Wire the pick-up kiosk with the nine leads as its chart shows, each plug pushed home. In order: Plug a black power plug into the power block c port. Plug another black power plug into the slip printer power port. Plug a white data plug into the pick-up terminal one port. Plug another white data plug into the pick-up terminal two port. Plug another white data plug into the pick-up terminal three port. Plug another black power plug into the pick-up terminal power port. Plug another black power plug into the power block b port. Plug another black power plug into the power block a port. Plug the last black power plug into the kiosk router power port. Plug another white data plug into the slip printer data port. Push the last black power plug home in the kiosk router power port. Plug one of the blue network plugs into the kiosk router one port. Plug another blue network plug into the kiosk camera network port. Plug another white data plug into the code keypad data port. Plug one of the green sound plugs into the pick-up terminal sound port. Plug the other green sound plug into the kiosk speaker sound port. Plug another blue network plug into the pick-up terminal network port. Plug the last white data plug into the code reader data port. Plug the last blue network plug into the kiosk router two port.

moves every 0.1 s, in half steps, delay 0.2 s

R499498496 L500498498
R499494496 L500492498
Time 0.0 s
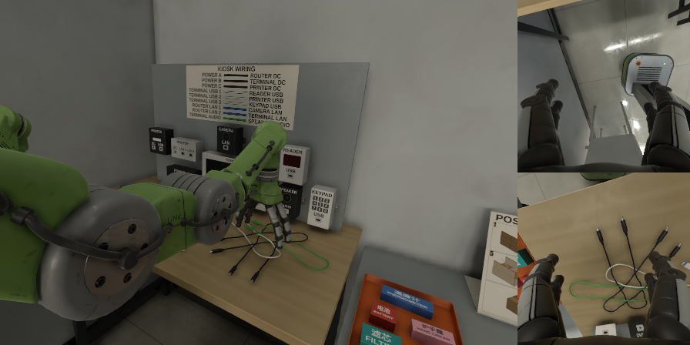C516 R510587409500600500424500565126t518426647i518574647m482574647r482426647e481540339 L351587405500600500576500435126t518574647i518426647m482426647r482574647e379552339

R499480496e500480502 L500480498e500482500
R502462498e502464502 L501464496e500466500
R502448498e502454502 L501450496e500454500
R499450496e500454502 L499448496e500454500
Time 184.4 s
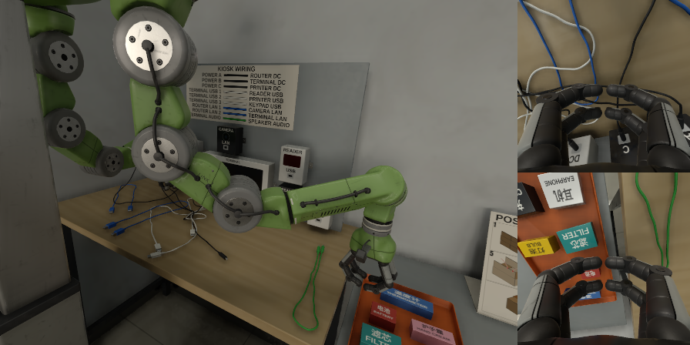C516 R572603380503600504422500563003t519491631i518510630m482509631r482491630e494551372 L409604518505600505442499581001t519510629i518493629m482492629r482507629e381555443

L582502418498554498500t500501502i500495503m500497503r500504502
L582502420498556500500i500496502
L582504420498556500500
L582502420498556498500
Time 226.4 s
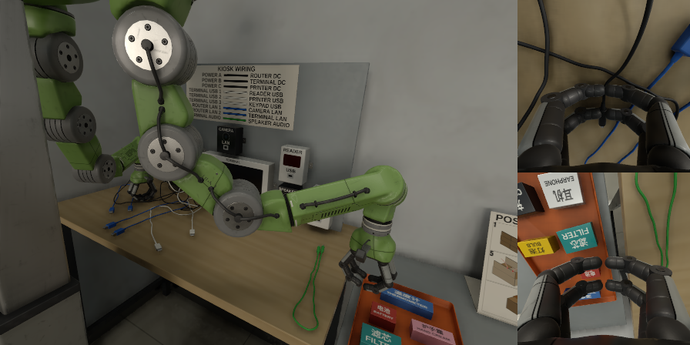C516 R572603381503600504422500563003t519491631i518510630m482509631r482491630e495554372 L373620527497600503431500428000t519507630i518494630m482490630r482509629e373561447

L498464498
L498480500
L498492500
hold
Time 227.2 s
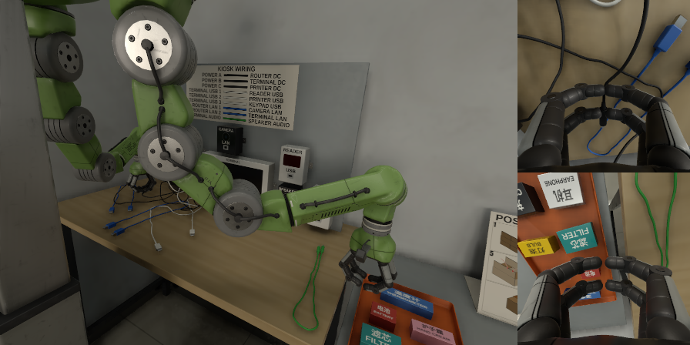C516 R572603380503600504422500563003t519491631i518510630m482509631r482491630e495554372 L373611526496600504431500428000t519507630i518494630m482490630r482510630e373560448

L493464459500524500500m500530475
L491444443500538500500
L488420439498556498500
L488402449496572499500
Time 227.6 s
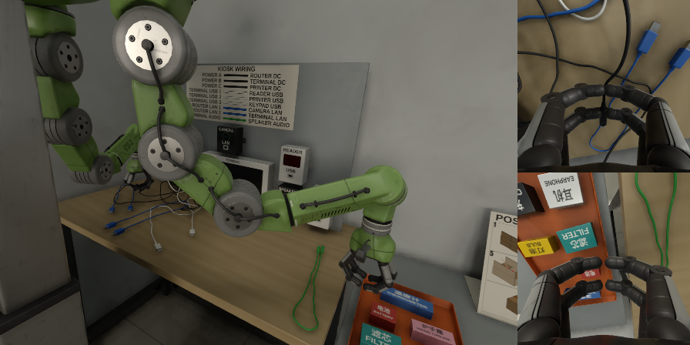C516 R572603381503600504422500563003t519491631i518510630m482509631r482491630e495554372 L372604519497600505420500440000t519507630i518494630m482490630r482510630e372562441

L498396482496582499500i500531472m500530475
L510402518496584501500
L529420553496584501500
L546442574496580501500
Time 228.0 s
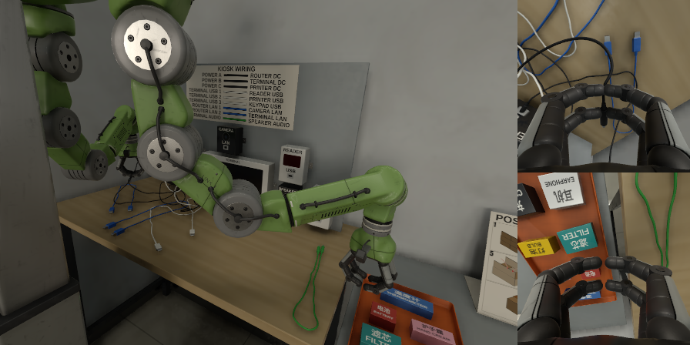C516 R572603380503600504422500563003t519491631i518510630m482509631r482491630e495554372 L372583515500600504400500492000t519506630i518494631m482490630r482511630e372552442

L554460584498570500500r500470474
L554472584500556500500
L547480573500534500500
L540484561502516500500
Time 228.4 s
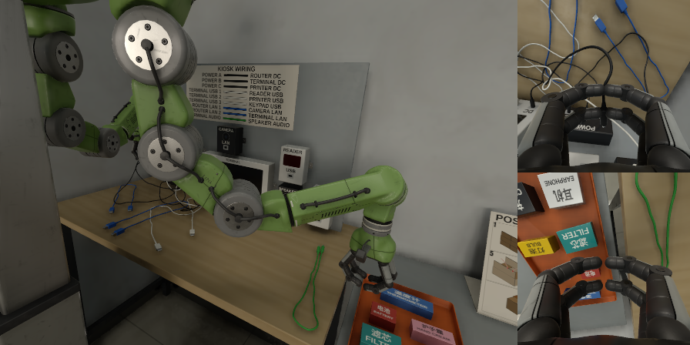C516 R572603381503600504422500563003t519491631i518510630m482509631r482491630e495554372 L383574531501600501409500542000t519506630i518494631m482490630r482511630e376540459

L535490554
L532496550
L524498542
L517500531
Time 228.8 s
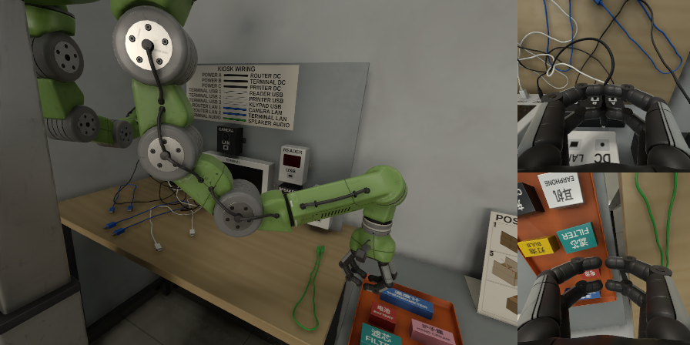C516 R572603380503600504422500563003t519491631i518510630m482509631r482491630e495554372 L391572543501600501412500548000t519506630i518494631m482490630r482511630e380535471

L507500515
hold
hold
hold
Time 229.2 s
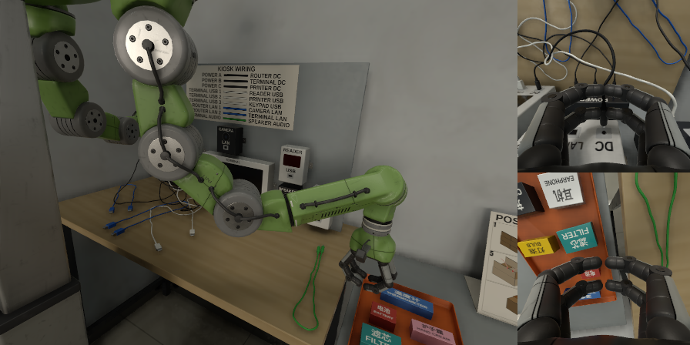C516 R572603381503600504422500563003t519491631i518510630m482509631r482491630e495554372 L394573548501600502412500548000t519506630i518494631m482490630r482511630e381534474

hold
L498500500
L496500501
hold
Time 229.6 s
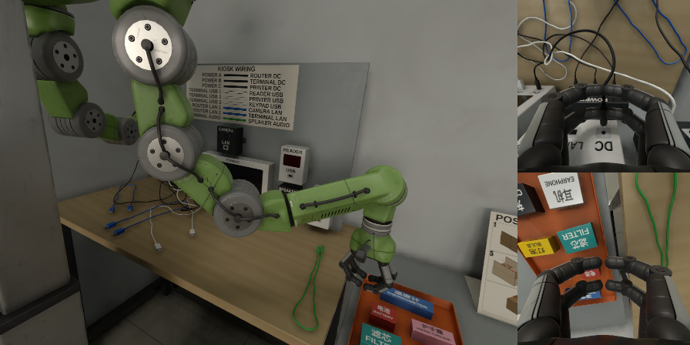C516 R572603380503600504422500563003t519491631i518510630m482509631r482491630e495554372 L394573548501600502412500548000t519506630i518494631m482490630r482511630e381534474

hold
hold
hold
hold
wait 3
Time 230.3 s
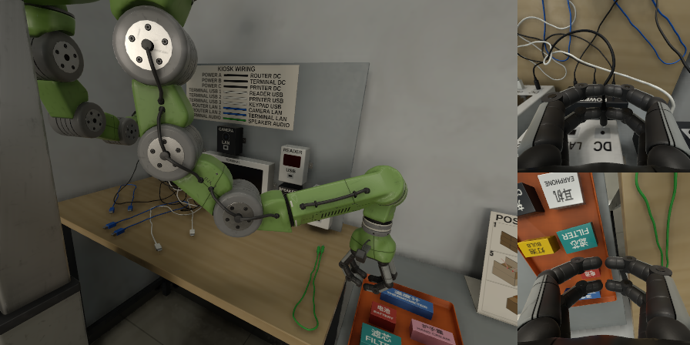C516 R572603380503600504422500563003t519491631i518510630m482509631r482491630e495554372 L393573548501600502412500548000t519506630i518494631m482490630r482511630e381534474

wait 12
L502498502
L505496505
L505496505
L503498505
L501500506
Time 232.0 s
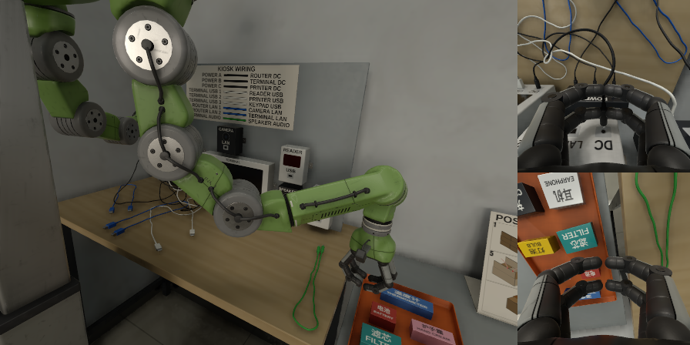C516 R572603380503600504422500563003t519491631i518510630m482509631r482491630e495554372 L394572549501600502412500548000t519506630i518494631m482490630r482511630e382534475

L501498506
L501498506
L504498507
L504498509r500470475
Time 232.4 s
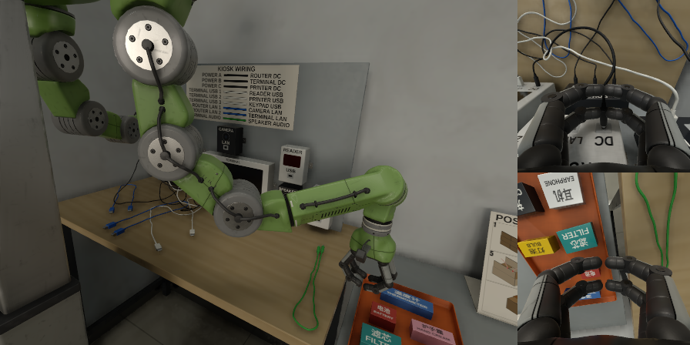C516 R572603380503600504422500563003t519491631i518510630m482509631r482491630e495554372 L395572550501600502412500548000t519506630i518494631m482490630r482511630e382533477

L505498511
L507498511
L507496513
L508496517
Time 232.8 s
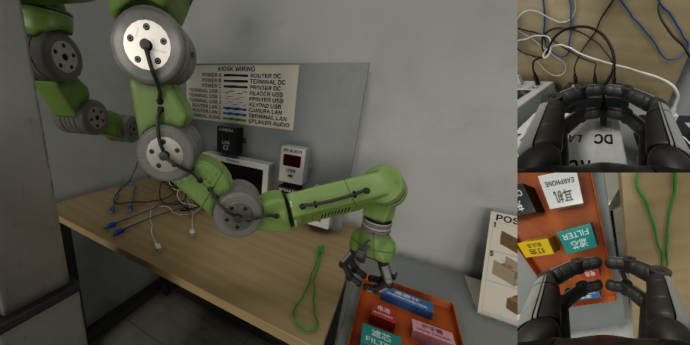C516 R572603380503600504422500563003t519491631i518510630m482509631r482491630e495554372 L395572551501600502412500548000t519506630i518494631m482490630r482511630e382532478

L508496517
L507498513
hold
hold
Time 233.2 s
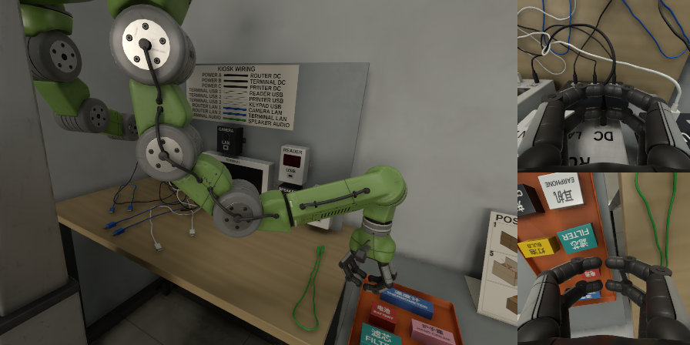C516 R572603380503600504422500562003t519491631i518510630m482509631r482491630e495554372 L396572552501600502412500547000t519506630i518494631m482490630r482511630e383531479

hold
L503498505
L500500500t500487489i500523481m500523483r500477483
L500500500t500500496i500505493m500507494r500493494
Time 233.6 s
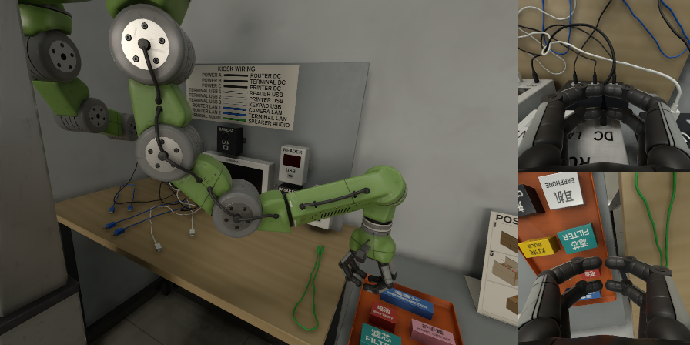C516 R572603380503600504422500563003t519491631i518510630m482509631r482491630e495554372 L396572552501600502412500548000t519506630i518494631m482490630r482511630e383532479

Lt500510500i500490499m500494500r500505500
Lt499511501i500487500m500492501r500507501
Lt499511502i500486501m500491501r500508501
Lt500505501i500493501m500494501r500506501
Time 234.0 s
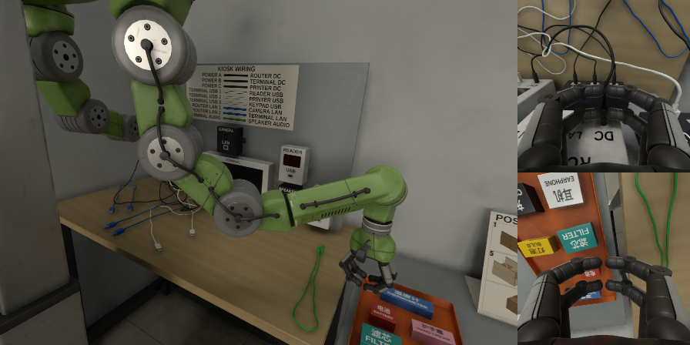C516 R572603380503600504422500563003t519491631i518510630m482509631r482491630e495554372 L396572553501600503412500548010t519514630i518488629m482487630r482514630e383532479

L497496495t500501500i500499500m500498500r500502500
L494486491t500499500m500501500r500499500
L493476487m500501500
L487472480
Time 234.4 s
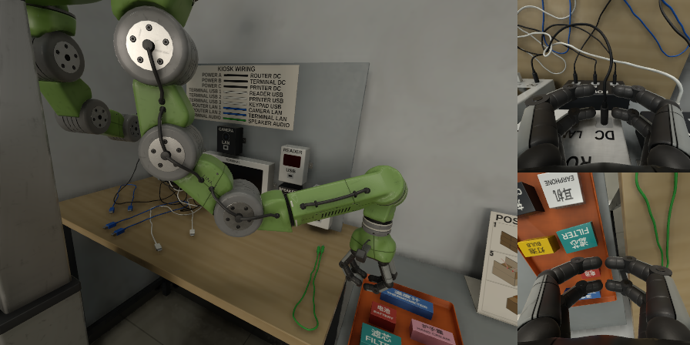C516 R572603381503600504422500563003t519491631i518510630m482509631r482491630e495554372 L396572552501600502412500548021t518518630i518482630m482482630r482519631e383532478

Re502502502 L481478470500502500500t500503500i500497500m500497500r500503500e491488477
L470490451500514500500
L461504435498530500500
L456524432498554500500
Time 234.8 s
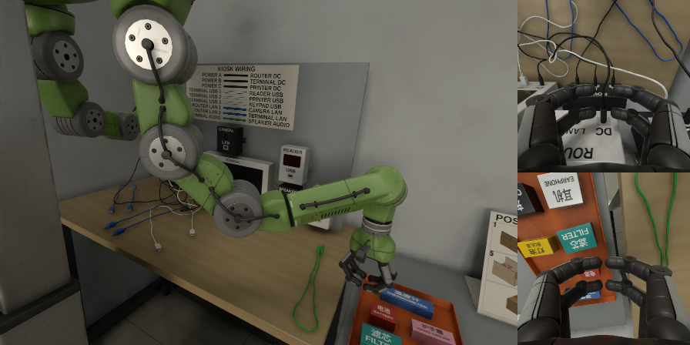C516 R572603381503600504422500563003t519491631i518510630m482509631r482491630e495554372 L393567546501600503414499551024t518520630i518480630m482480630r482520630e380531472

L455538438500576500500
L459548448500590498500
L466546459498592500500
L472544465498592500500
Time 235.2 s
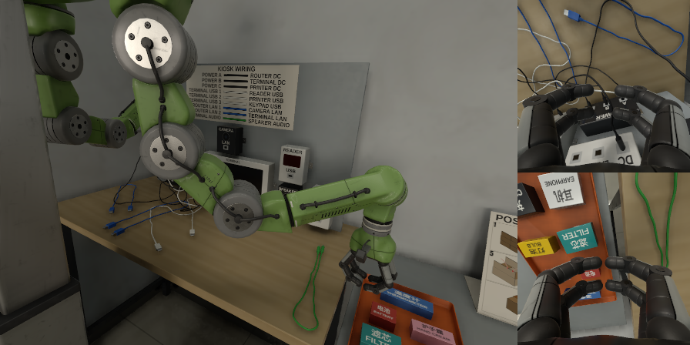C516 R572603380503600504422500563003t519491631i518510630m482509631r482491630e495554372 L384574533503600502449499586026t518521630i518479630m482479630r482521631e376536459

L476544467500590500500
L478542466500590498500
L480542466500590498500
L482542465500592500500
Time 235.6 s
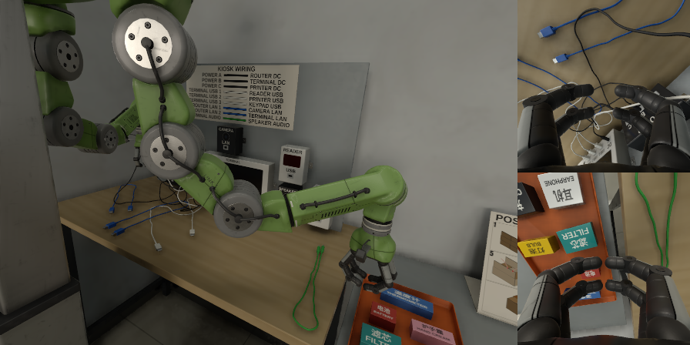C516 R572603381503600504422500563003t519491631i518510630m482509631r482491630e495554372 L379584526504600499514500599026t518521630i518479630m482479630r482521631e373539451

L483546463500592500500
L482548457500590500500
L481554451500588500500
L480556447500570500500
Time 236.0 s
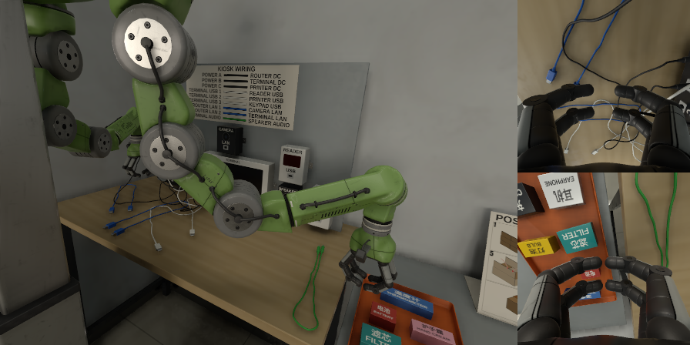C516 R572603380503600504422500563003t519491631i518510630m482509631r482491630e495554372 L375593518503600497572500569026t518521630i518479630m482479630r482521631e372541444

L480558447500550500500
Re500502500 L481556451500526500500e498500457
L482556459
L486548474
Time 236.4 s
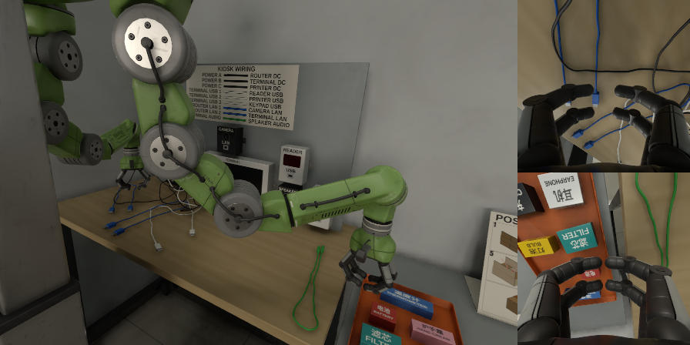C516 R572603380502600504422500563003t519491631i518510630m482509631r482491630e495554372 L371607507502600495593500536026t518521630i518479630m482479630r482521631e372543434

L493536489
L498518498500500500500
L498506500
hold
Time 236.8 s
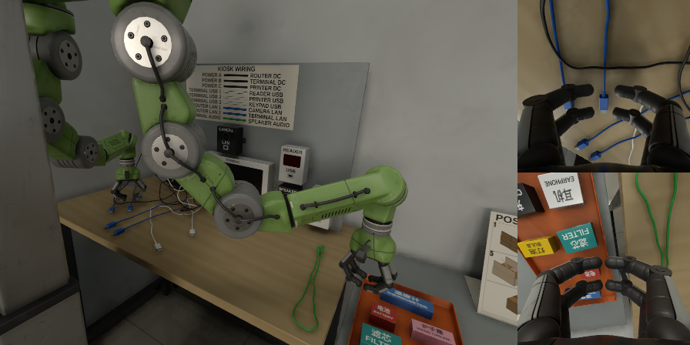C516 R572603380502600504422500563003t519491631i518510630m482509631r482491630e495554372 L370613505502600495593500536026t518521630i518479630m482479630r482521631e371545431

hold
L499510496
L499524496
L499532496
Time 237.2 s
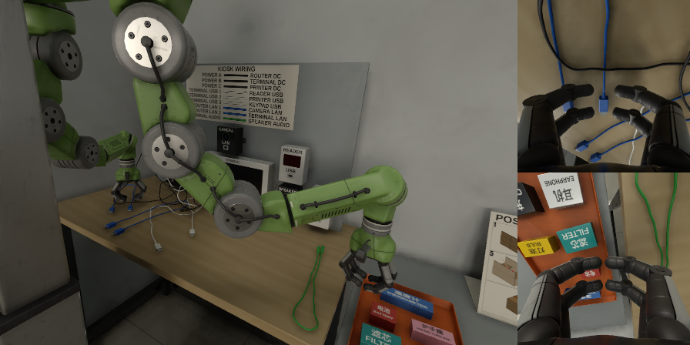C516 R572603380503600504422500563003t519491631i518510630m482509631r482491630e495554372 L370615504502600495593500536026t518521630i518479630m482479630r482521631e371545431

L499534496
L500530498
L500524498
L500514498
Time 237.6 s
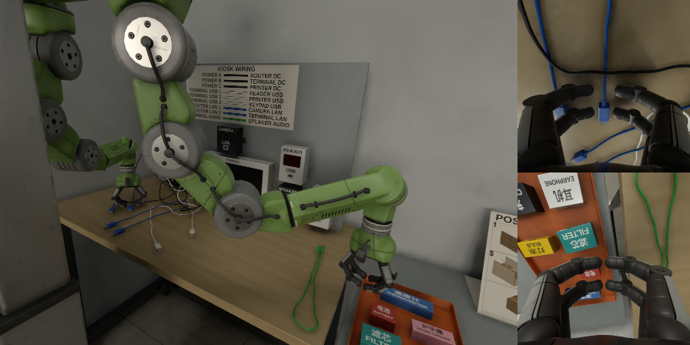C516 R572603380503600504422500563003t519491631i518510630m482509631r482491630e495554372 L370622504502600495593500536026t518521630i518479630m482479630r482521631e372547431

hold
Lt500494501i500504501m500505500r500495500
hold
Lr500495500
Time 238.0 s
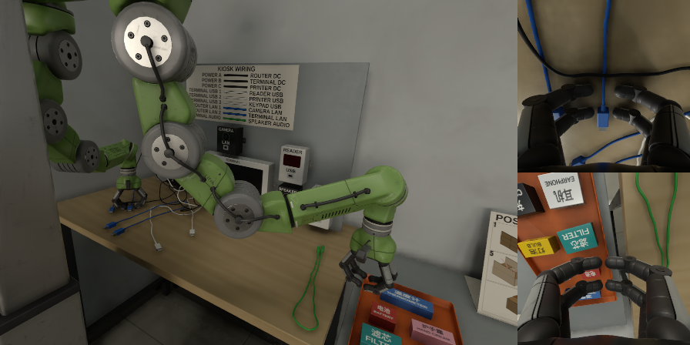C516 R572603380502600504422500563003t519491631i518510630m482509631r482491630e495554372 L370622504502600496593500536024t518520630i518480629m482480630r482520631e372548431

Li500504501m500505500r500495500
Lt500499501i500504501m500505500r500495500
Lt500499501m500501500r500498500
Lt500498501i500504501m500499500r500501500
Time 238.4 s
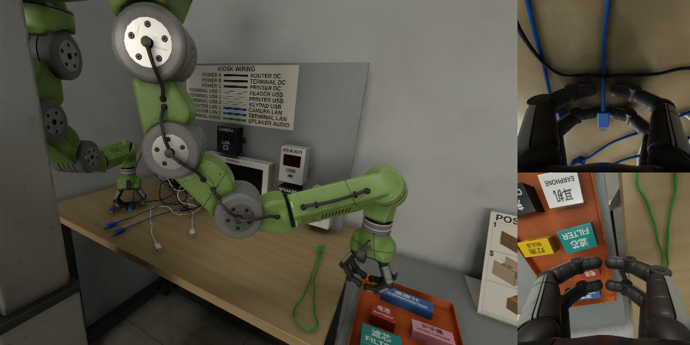C516 R572603380502600504422500563003t519491631i518510630m482509631r482491630e495554372 L371622504502600496593500536012t518514630i518486630m482485631r482515631e372548431

Lt500497501i500504501
Lt500497501i500504501
Lt500497501i500504501
Lt500497501i500504501
Li500504501
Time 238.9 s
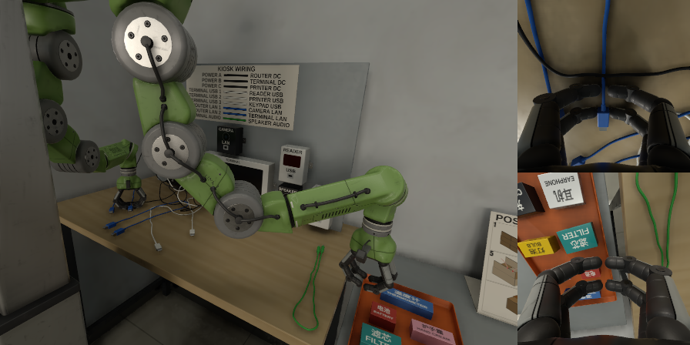C516 R572603380502600504422500563003t519491631i518510630m482509631r482491630e495554372 L371622504502600496593500536005t518511630i518490630m482484631r482516631e372548431

Lt500498501i500504501r500499500
L497506497t500497501i500504501
Li500505501
Lt500497500i500505500
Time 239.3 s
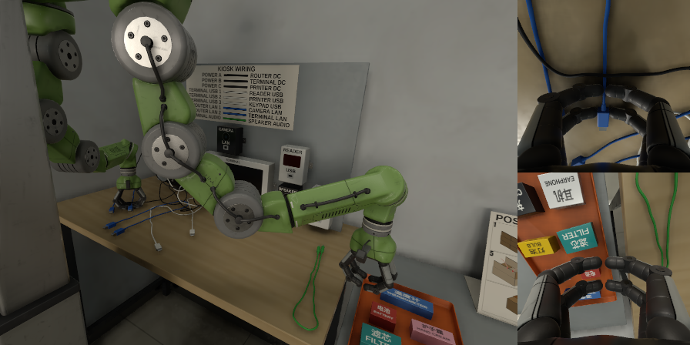C516 R572603380502600504422500563003t519491631i518510630m482509631r482491630e495554372 L370622504502600496593500536000t518509630i518492631m482484631r482516631e372548431

Lt500498498i500506497m500507497r500493497
Lt500489492i500518487m500519489r500481488
Lt500482485i500527476m500528479r500472478
Lt500480484i500529474m500530476r500470476
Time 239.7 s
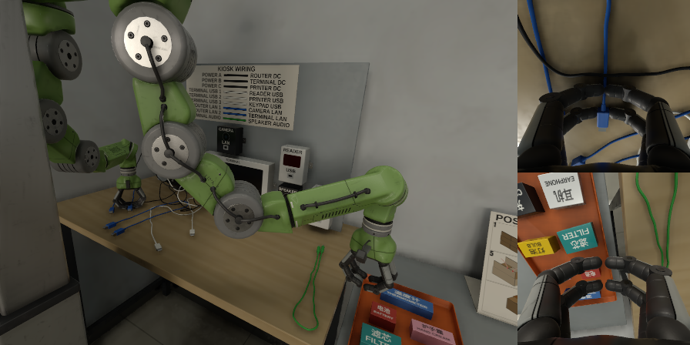C516 R572603380502600504422500563003t519491631i518510630m482509631r482491630e495554372 L370622504502600496593500536000t518508630i518494630m482486630r482514630e372548431

Lt500482486i500527477
Lm500530477
Li500526478
hold
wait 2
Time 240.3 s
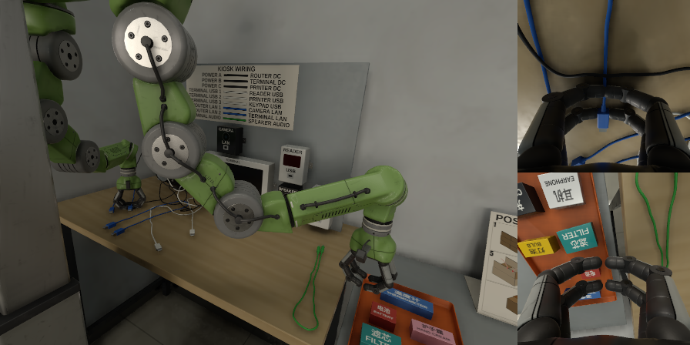C516 R572603380503600504422500563003t519491631i518510630m482509631r482491630e495554372 L370622504502600496593500536000t518506628i518496628m482486630r482514630e372548431

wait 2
L497498497
L497488497
L498472498
L498460500
L498456498
L498460498
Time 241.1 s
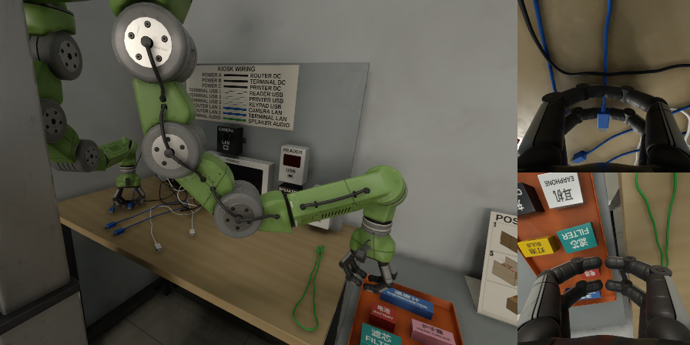C516 R572603380503600504422500563003t519491631i518510630m482509631r482491630e495554372 L370618504502600496593500536000t518506628i518496628m482486630r482514630e372547430

L498472498
L498486500
hold
hold
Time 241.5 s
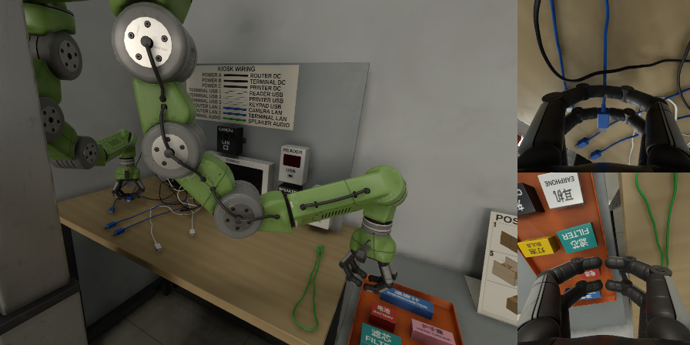C516 R572603380503600504422500563003t519491631i518510630m482509631r482491630e495554372 L370611504502600496593500536000t518506628i518496628m482486630r482514630e372545430

hold
L502488502500492500500
L505474505500480500500
L508452508500458500500
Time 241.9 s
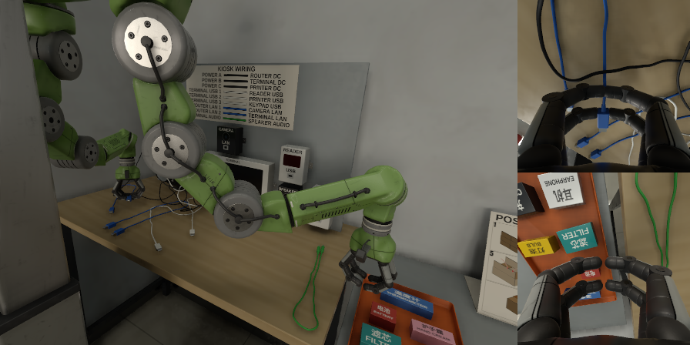C516 R572603380503600504422500563003t519491631i518510630m482509631r482491630e495554372 L370611504502600495592500538000t518506628i518496628m482486630r482514630e372544430

L509436512500438500500
L511428514500424500500
L513432511500418498500
L515436511500414498500
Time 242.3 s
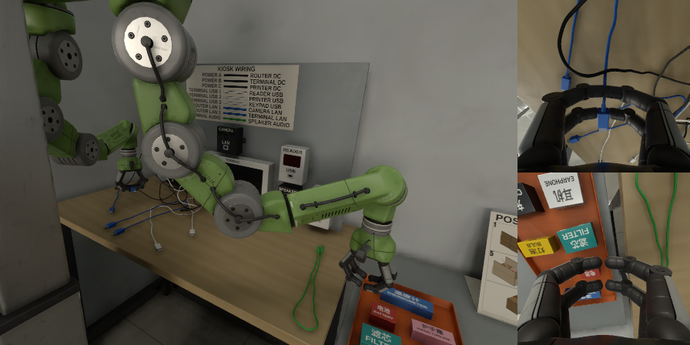C516 R572603380503600504422500563003t519491631i518510630m482509631r482491630e495554372 L373597507504600497564500577000t518506628i518496628m482486630r482514630e372542432

L517442512498414500500
L520448516498414500500
L525452519500414500500
L530458522500414500500
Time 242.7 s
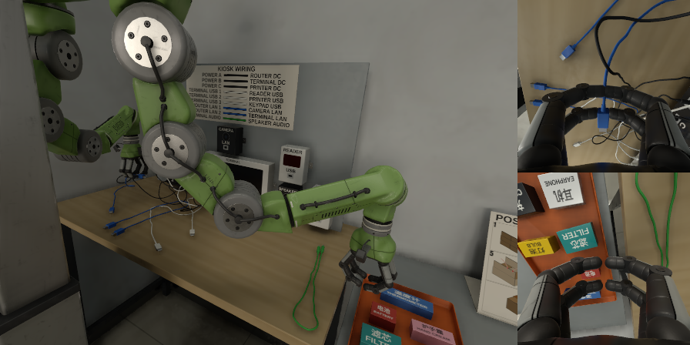C516 R572603380503600504422500563003t519491631i518510630m482509631r482491630e495554372 L377586510505600499514500599000t518506628i518496628m482486630r482514630e372540435

L535462529500414500500
L541468534500414498500
Re500502500 L544472541500414498500e517486545
L551476552500416498500e521484557
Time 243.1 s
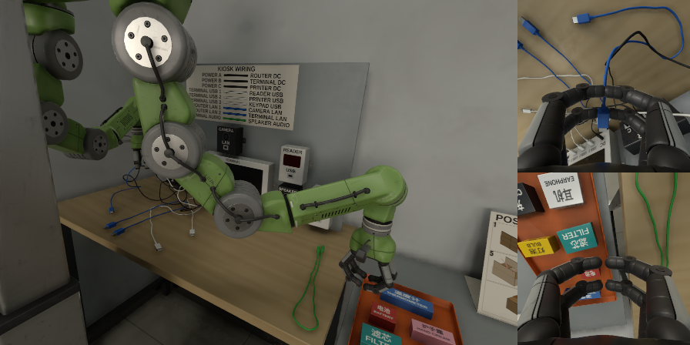C516 R572603380503600504422500563003t519491631i518510630m482509631r482491630e495554372 L385578516504600502453500588000t518506628i518496628m482486630r482514630e375540442

L557478559500422500500e526482562
Re496492499 L553482560500446500500e526480562
L544486558502472500500e523476556
L535492556502490498500e520482553
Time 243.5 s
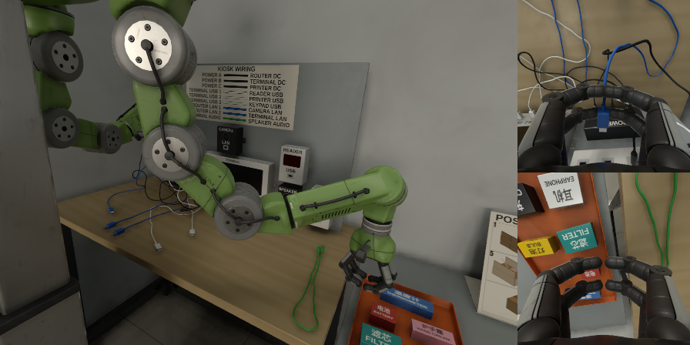C516 R572603380503600504422500563003t519491631i518510630m482509631r482491630e495555372 L396574528502600503415500552000t518506628i518496628m482486630r482514630e380536454

Re500496500 L530494553
L522498542
L515500529
L505502513
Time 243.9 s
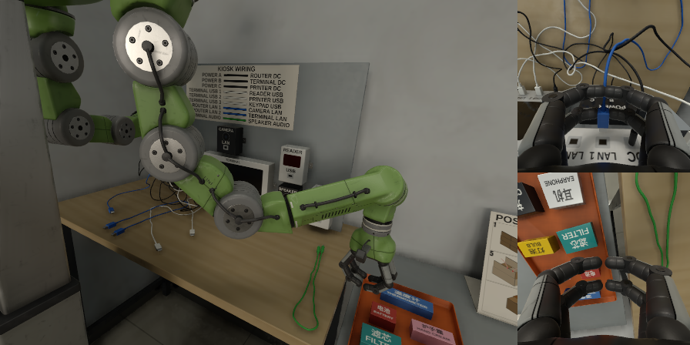C516 R572603380502600504422500563003t519491631i518510630m482509631r482491630e495554372 L404573539502600503412501548000t518506628i518496628m482486630r482514630e384531465

hold
hold
hold
hold
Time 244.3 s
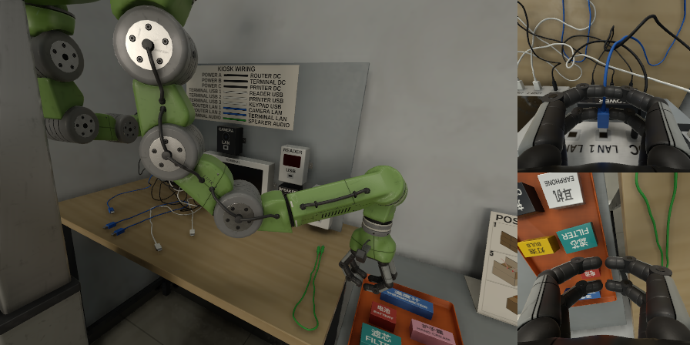C516 R572603380503600504422500563003t519491631i518510630m482509631r482491630e495554372 L404573541502600503412501548000t518506628i518496628m482486630r482514630e384531466

hold
L499498504
L500498510
L502498510
L501500506
